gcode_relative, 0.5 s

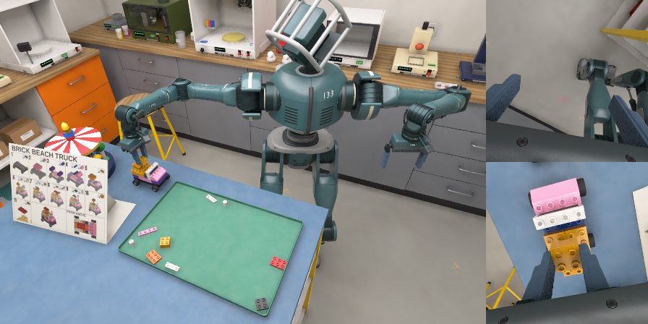R 209 -652 122, 1 0 -100, 94 -35 1, 30. L 249 328 148, 0 1 -100, 0 -100 -1, 110. Base. Camera 1116 -137 906, -75 -9 -66, -8 100 -5

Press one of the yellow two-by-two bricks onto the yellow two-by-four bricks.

T1 G91 G1 X2.9 Y7.3 Z-18.5 A1.1 B-0.1 C0.8 S19.7
